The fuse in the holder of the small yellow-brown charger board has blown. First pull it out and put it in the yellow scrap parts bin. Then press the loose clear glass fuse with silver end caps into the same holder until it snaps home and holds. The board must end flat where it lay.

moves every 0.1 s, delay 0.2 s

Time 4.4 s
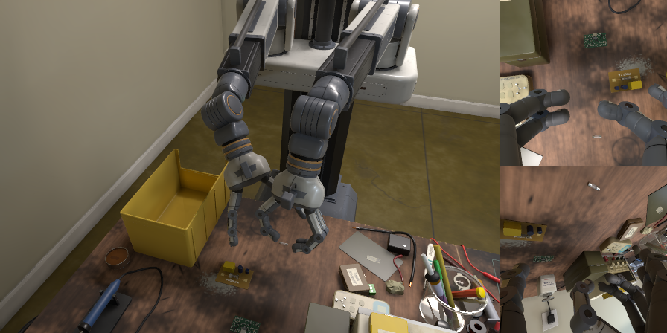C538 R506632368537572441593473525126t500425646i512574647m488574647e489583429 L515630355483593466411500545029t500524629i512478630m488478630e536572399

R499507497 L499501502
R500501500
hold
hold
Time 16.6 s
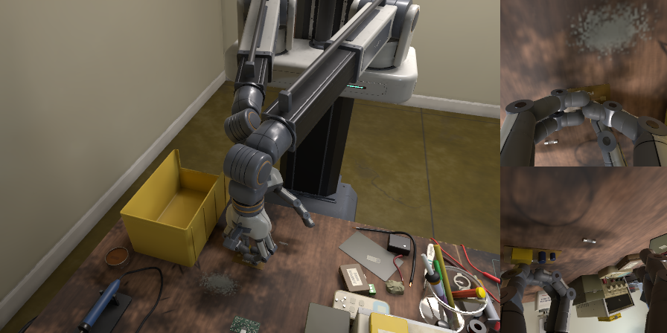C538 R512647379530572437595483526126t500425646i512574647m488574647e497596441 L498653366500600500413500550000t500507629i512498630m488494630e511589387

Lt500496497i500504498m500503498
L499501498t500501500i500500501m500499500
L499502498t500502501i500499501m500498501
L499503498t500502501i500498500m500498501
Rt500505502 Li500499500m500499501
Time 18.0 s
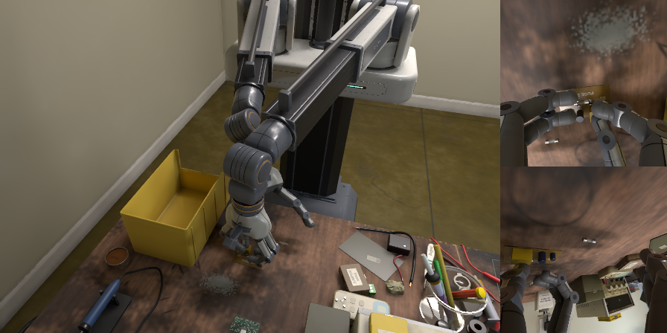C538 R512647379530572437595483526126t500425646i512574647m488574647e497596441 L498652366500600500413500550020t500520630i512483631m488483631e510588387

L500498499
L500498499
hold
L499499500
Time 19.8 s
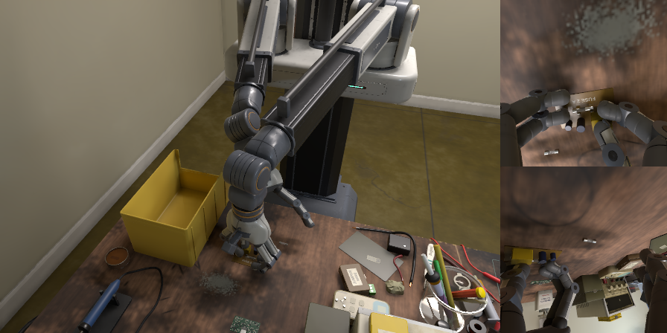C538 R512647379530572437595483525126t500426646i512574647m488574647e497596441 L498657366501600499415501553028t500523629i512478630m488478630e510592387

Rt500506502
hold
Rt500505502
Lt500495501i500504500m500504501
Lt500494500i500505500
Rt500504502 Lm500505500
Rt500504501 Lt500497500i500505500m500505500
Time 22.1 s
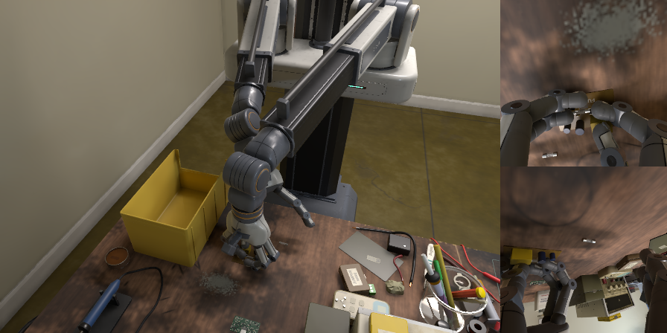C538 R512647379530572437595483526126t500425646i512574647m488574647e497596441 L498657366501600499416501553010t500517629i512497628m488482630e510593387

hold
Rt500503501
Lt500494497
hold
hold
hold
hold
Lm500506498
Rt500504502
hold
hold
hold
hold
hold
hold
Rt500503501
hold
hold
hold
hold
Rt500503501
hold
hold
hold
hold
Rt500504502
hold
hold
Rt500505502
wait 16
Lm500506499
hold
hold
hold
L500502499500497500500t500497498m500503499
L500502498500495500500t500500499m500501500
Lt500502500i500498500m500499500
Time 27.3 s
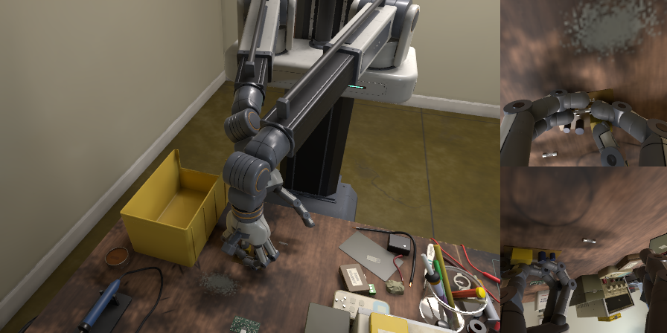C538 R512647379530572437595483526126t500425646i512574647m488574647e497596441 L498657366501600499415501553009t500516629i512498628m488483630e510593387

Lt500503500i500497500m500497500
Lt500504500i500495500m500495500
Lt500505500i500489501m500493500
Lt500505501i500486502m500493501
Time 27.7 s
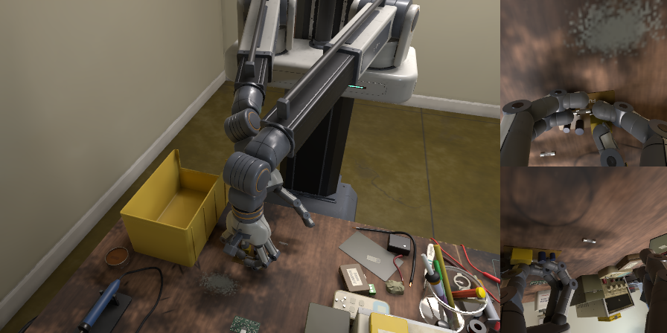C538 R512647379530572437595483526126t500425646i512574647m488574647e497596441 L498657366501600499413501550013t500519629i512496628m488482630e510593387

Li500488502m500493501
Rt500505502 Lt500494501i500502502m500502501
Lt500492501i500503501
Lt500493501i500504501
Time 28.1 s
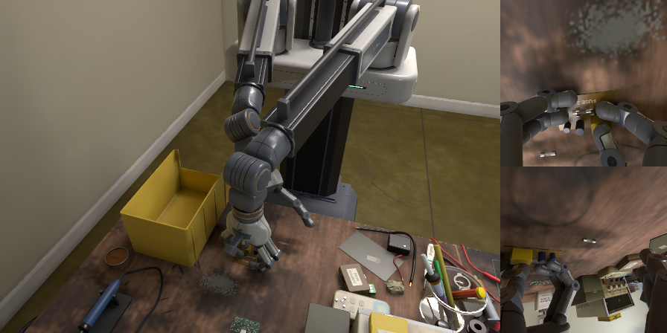C538 R512647379530572437595483526126t500425646i512574647m488574647e497596441 L498657366501600499413501550025t500522628i512484629m488476630e510593387

Lt500501500i500505500m500504500
Lt500502500m500504500
Li500505500m500504500
Li500505500m500504500
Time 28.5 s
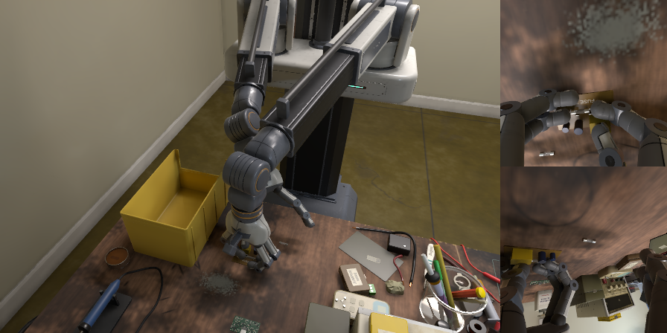C538 R512647379530572437595483526126t500425646i512574647m488574647e497596441 L498657366500600499413501550016t500516629i512487631m488479630e510593387

Lm500501501
Lt500498500i500501500m500501500
Lt500493497i500502498m500504498
Lt500489494i500506495m500508496
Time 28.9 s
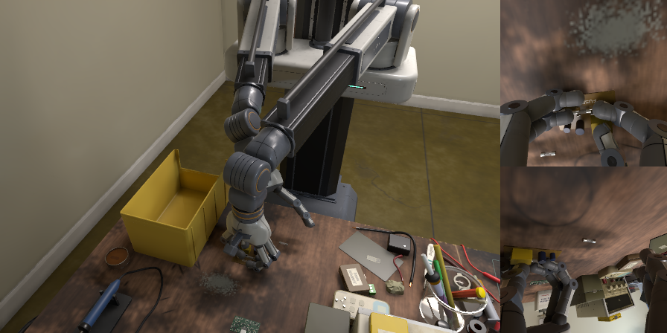C538 R512647379530572437595483526126t500425646i512574647m488574647e497596441 L498657366501600499413501550014t500518629i512493630m488482630e510593387

Lt500488494i500507495m500509496
Lt500488494i500507497m500511496
Lt500488494
Lt500488493i500503500m500512496
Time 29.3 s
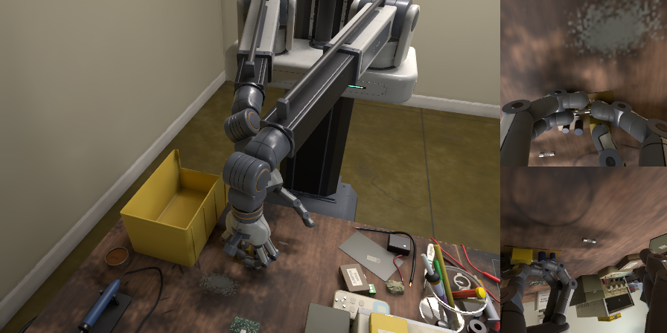C538 R512647379530572437595483526126t500425646i512574647m488574647e497596441 L498657366501600499413501550008t500516629i512499626m488482629e510593387

hold
hold
L500501499
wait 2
Lt500487493i500502500m500514495
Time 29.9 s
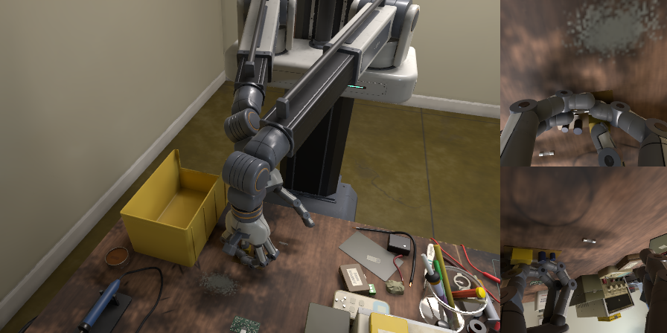C538 R512647379530572437595483526126t500425646i512574647m488574647e497596441 L497657366501600499413501550005t500515629i512503626m488482630e510593387

Lt500487492
Li500502499
Lt500485490i500503498m500516493
Lt500480486i500506495m500520490
L500502498t500480485i500507495m500520490
Rt500505502 L501502498t500479485i500508495m500521490
Lm500521489
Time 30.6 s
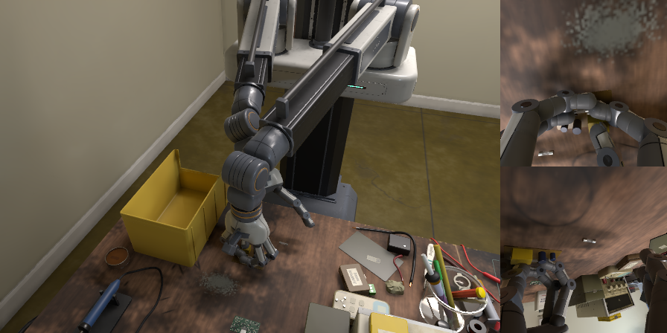C538 R512647379530572437595483526126t500425646i512574647m488574647e497596441 L497657366501600499413501550003t500513630i512505625m488483630e510592388

Lm500522489
Lt500479484
L501503498
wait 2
L501502498501500502500
L501502498502500504500
L501501498502500506500
L502500498502500506500
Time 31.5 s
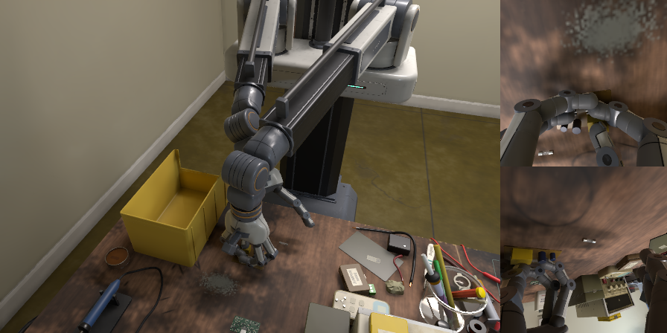C538 R512647379530572437595483526126t500425646i512574647m488574647e497596441 L497657366500600500413500550002t500513630i512506626m488483631e510592387

L502500498502500507500
L501499498503500507500
L501499498503500507500
L501500498503500506500t500478483i500508494m500523488
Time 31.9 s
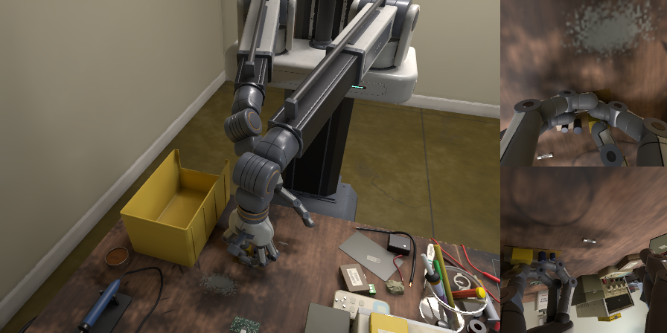C538 R512647379530572437595483526126t500425646i512574647m488574647e497596441 L497657366491600502414492550002t500513631i512506626m488484631e515592386

L501499498502500506500
L501499498502500506500
L501499498502500506500
L501499498502500506500t500477480i500509493
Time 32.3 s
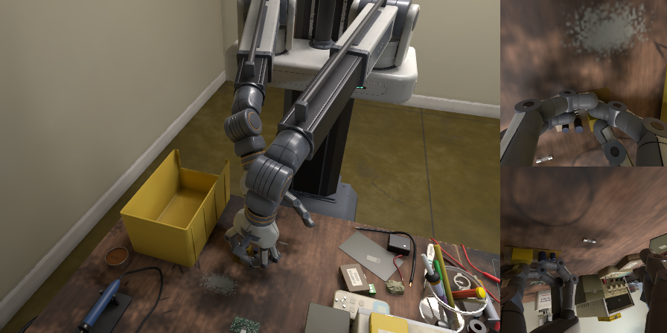C538 R512647379530572437595483526126t500425646i512574647m488574647e497596441 L497656366483598506415482549001t500513631i512506626m488484631e519592385

hold
hold
hold
L500500499499500499500t500487491i500504497m500512496
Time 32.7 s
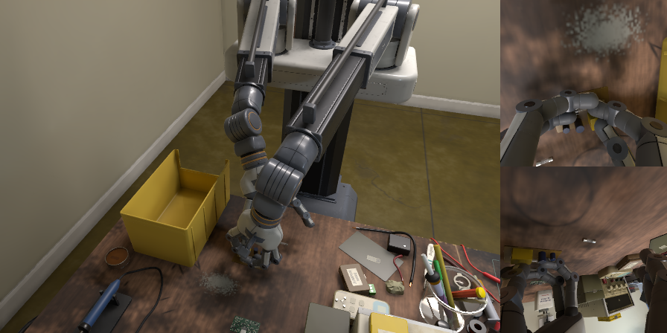C538 R512647379530572437595483526126t500425646i512574647m488574647e497596441 L497656366477597507416477549000t500513632i512507627m488485631e522593384

L500500499499500496500t500501500i500500501m500501500
L500501499499500495500t500502500i500498500m500499500
L499502498498500496500t500503500i500497500m500497500
L499502499496499494500t500503500i500496500m500495500
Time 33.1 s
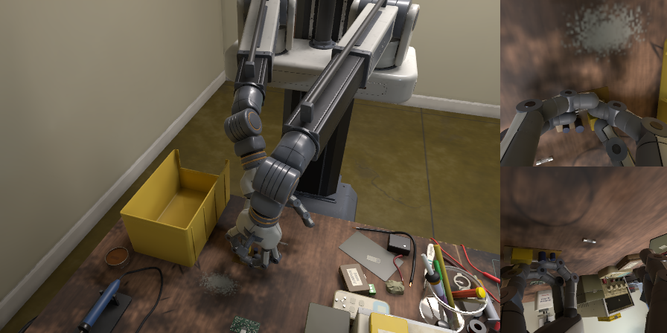C538 R512647379530572437595483526126t500425646i512574647m488574647e497596441 L498656366480598506415480549000t500513632i512506627m488485631e521593384

L500503499494498492500t500507499i500486502m500491500
L500503499495498491500t500509498i500479503m500487500
L500502499496499491500t500507497i500480502m500487499
L499502499497500491500t500502498i500486502m500489500
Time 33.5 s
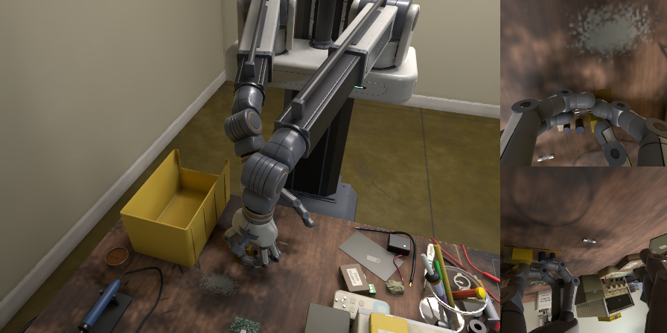C538 R512647379530572437595483526126t500425646i512574647m488574647e497596441 L498656366489599501413490549009t500518632i512501628m488481631e516592387

L498502499497500491500t500499499m500492500
L498501499497500492500t500498500m500502500
L498501499497500493500t500498500m500507500
L500502499498500494500t500498501i500499500m500510500
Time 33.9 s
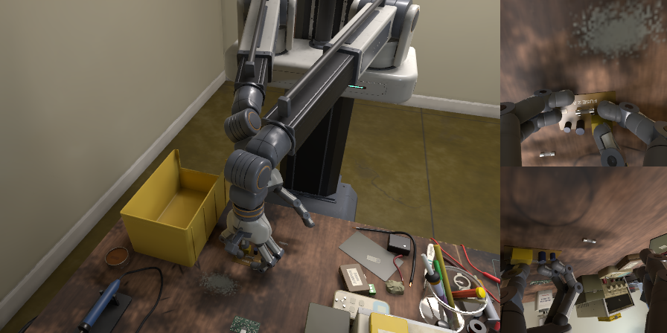C538 R512647379530572437595483526126t500425646i512574647m488574647e497596441 L498657366503600495412505548031t500523629i512481630m488468630e508592390

L500503499m500509500
L500503499500500498500
Lt500500502
Lt500501502
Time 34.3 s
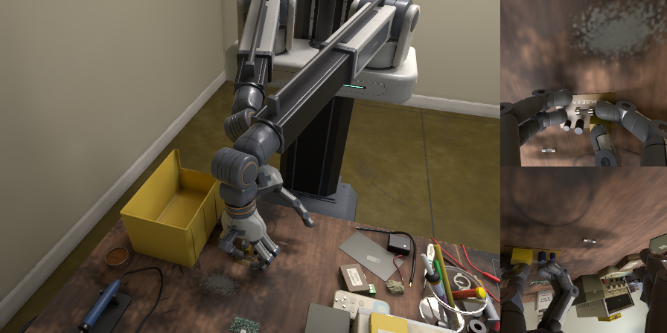C538 R512647379530572437595483526126t500425646i512574647m488574647e497596441 L498657366510599493413512548025t500520628i512480630m488477630e505593390

hold
Lt500498501i500504500m500504500
Lt500497500i500505500
Lm500504500
Lt500497500i500505500m500504500
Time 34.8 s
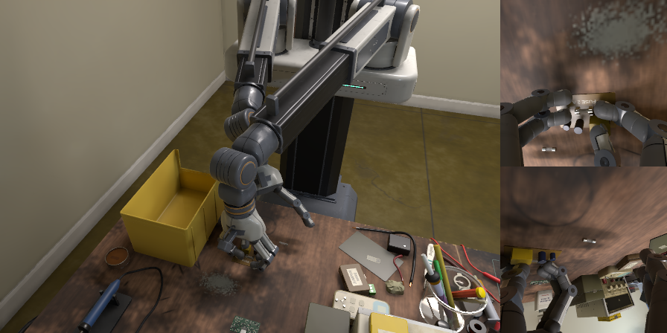C538 R512647379530572437595483526126t500425646i512574647m488574647e497596441 L498657366510599493413512548022t500519629i512481630m488480630e505593390

Lt500502501i500505500m500504500
Lt500503501i500505500m500502500
Li500505500m500499500
Li500505500
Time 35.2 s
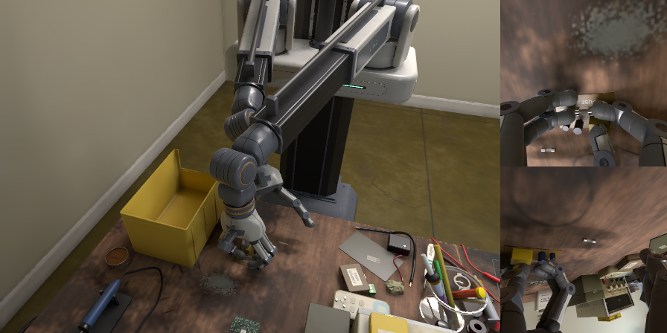C538 R512647379530572437595483526126t500425646i512574647m488574647e497596441 L498657366510599493413513548015t500517629i512487631m488484630e505593390

Li500505500
Li500505500
Lt500494499i500503498m500505498
Lt500487494i500508494m500512495
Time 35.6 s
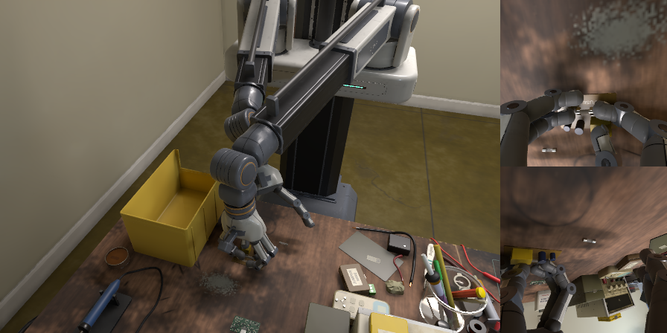C538 R512647379530572437595483526126t500425646i512574647m488574647e497596441 L498657366510599493413513548013t500518628i512492631m488484630e505593390

Lt500479487i500513489m500517490
Lt500478485i500513490m500519489
Lt500477484i500511493m500522487
Li500507497m500523487
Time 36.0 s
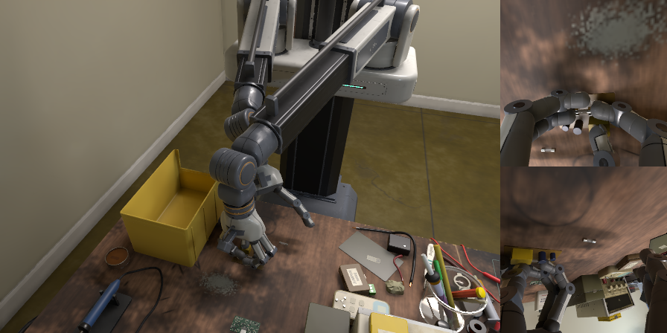C538 R512647379530572437595483526126t500425646i512574647m488574647e497596441 L498657366510599493413513548006t500515628i512501625m488484630e505593391

Lt500478484i500507497m500524486
Lt500478484i500508497m500525486
Lt500477483i500508495m500526485
L500501499
Lt500476482i500508495m500526484
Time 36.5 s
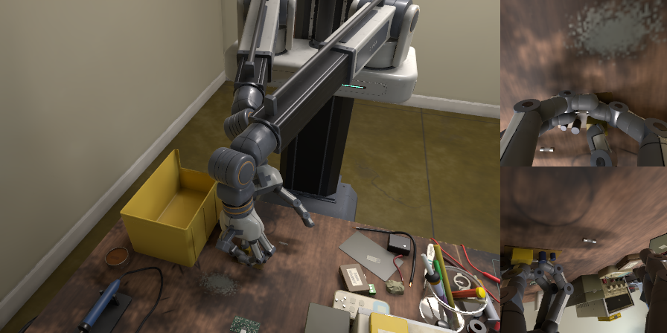C538 R512647379530572437595483526126t500426646i512574647m488574647e497596441 L497657366510599493413513548001t500513629i512506624m488484631e504593391

hold
Lt500476481i500509494m500528483
L500501499500500500500
hold
Rt500504502 L500501499
hold
L500501499500500500500
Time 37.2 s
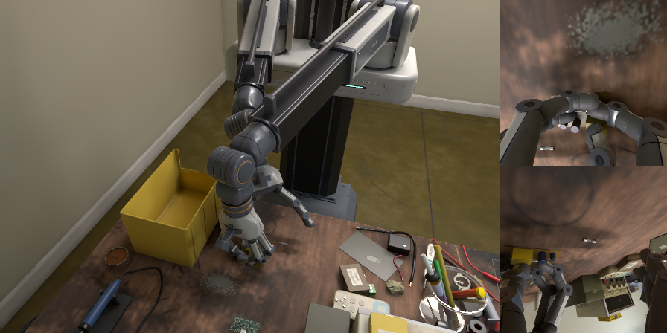C538 R512647379530572437595483526126t500425646i512574647m488574647e497596441 L497656366511599493413513548000t500512630i512507625m488484633e504592391

hold
Rt500504501
hold
Rt500503501
Lt500485490i500505496m500517491
Lt500499499i500500499m500502499
Lt500502500i500498500m500499500
L499501499t500503500i500497500m500497500
Lt500504499i500497500m500495500
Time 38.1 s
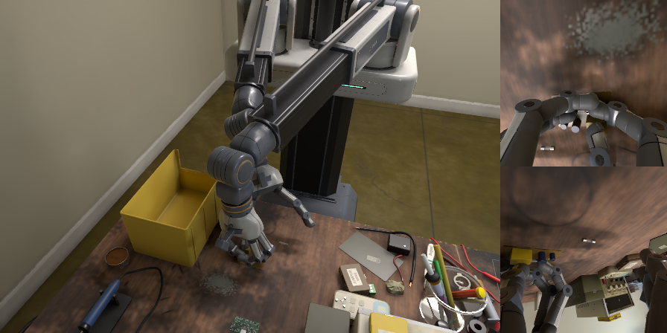C538 R512647379530572437595483526126t500425645i512574647m488574647e497596441 L497656366511599492414513548001t500513631i512506625m488484633e504592391

Lt500506499i500489502m500493499
Lt500507500i500480504m500491499
Lt500505500i500480505m500496499
Rt500504502 Li500485504m500502499
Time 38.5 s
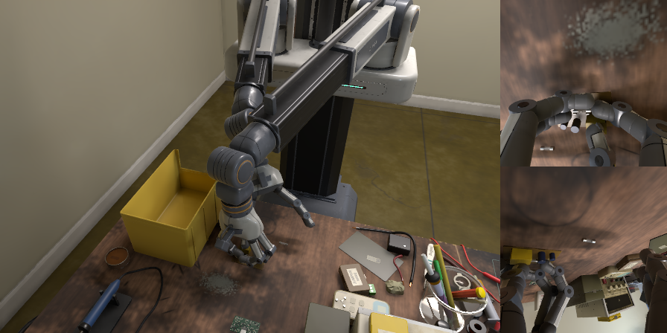C538 R512647379530572437595483526126t500425645i512574647m488574647e497596441 L497656366511599492413513548012t500518630i512500626m488479632e504592391

Lm500505499
Li500496501
hold
Rt500504501 L501502499501500501500
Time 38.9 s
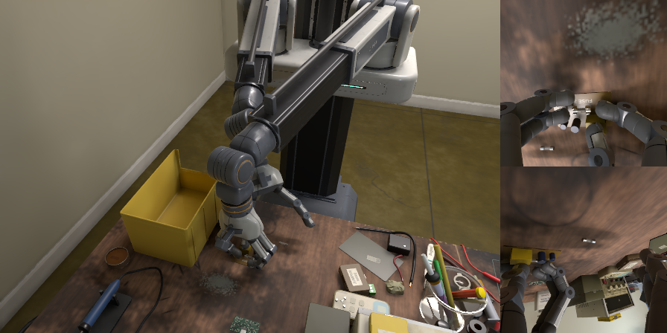C538 R512647379530572437595483526126t500425646i512574647m488574647e497596441 L497656366511599492413513548024t500521629i512482630m488479631e504592391

L503503498502500504500
Rt500503501 L504504498502500505500t500499500
hold
hold
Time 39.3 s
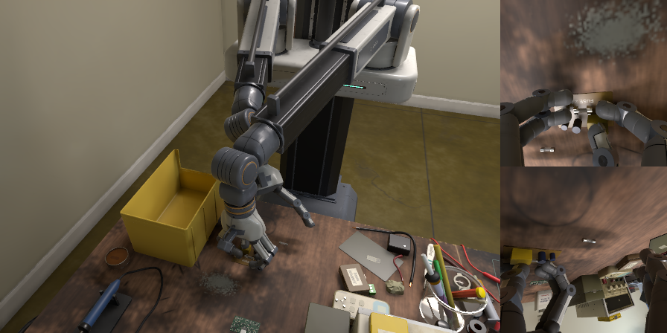C538 R512647379530572437595483526126t500425645i512574647m488574647e497596441 L498657366507600494413509548024t500521629i512481631m488480631e506592390

L500502499500500500500
Rt500504502 Lt500500501
Lt500496501i500505500m500505500
hold
Lt500496501i500505500m500505500
L500502499t500502500i500505500m500505500
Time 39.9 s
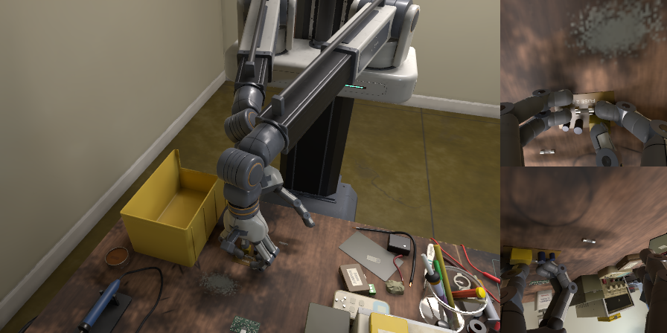C538 R512647379530572437595483526126t500425646i512574647m488574647e497596441 L498657366505600494413507548022t500520629i512482631m488481631e508592390

Li500505500m500505500
Li500505500m500500499
Li500505500
Li500505500m500499499
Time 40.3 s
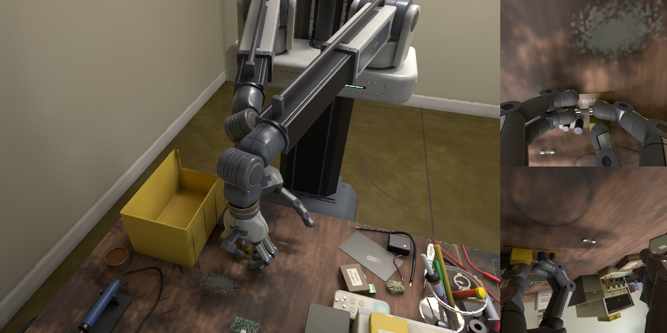C538 R512647379530572437595483526126t500425646i512574647m488574647e497596441 L498657366505600494413507548015t500519629i512489631m488486631e508593390

Rt500503501 Li500505500
Lt500495499i500502498m500504499
Lt500490497i500505496m500508497
Lt500487494i500507494m500511495
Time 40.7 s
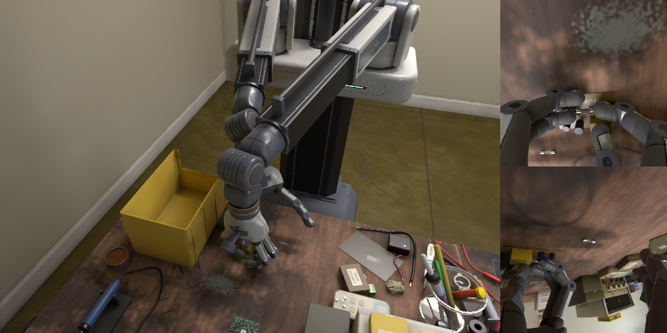C538 R512647379530572437595483526126t500425646i512574647m488574647e497596441 L498657366505600494413507548013t500519628i512494631m488485630e508593390

hold
Lt500487493i500506497m500514493
Li500503499
Li500502500
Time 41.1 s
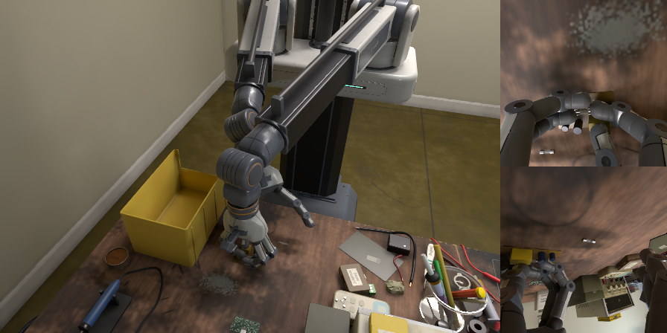C538 R512647379530572437595483526126t500425645i512574647m488574647e497596441 L498657366505600494413508548006t500516628i512500626m488485631e508593390

Lm500515493
R501514499
R501512499
R501508500
R501505500
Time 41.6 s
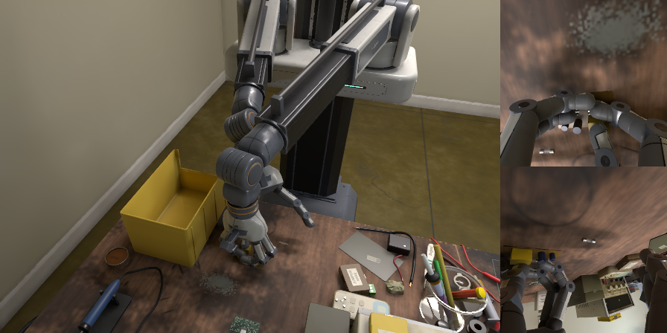C538 R512647379530572438595482526126t500425645i512574647m488574647e497596440 L498657366505600494413508548004t500515629i512503625m488485631e507592390

R501503500
R501500500t500504502
R501499500
R501498501
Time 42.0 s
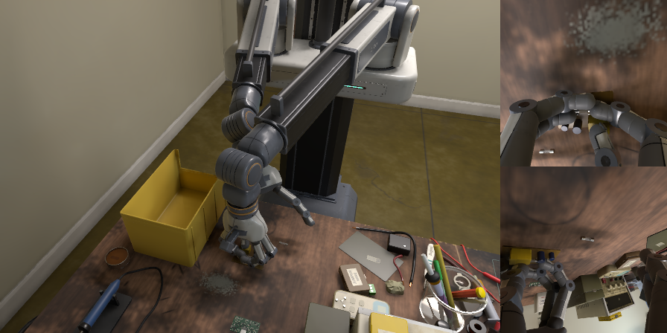C538 R512646379533572439594479525126t500424645i512574647m488574647e496595440 L498657366506600494413508548004t500515629i512503625m488485631e507592390

R502497502
R502497503t500503501
Rt500501500
R501500502500500499500t500498499
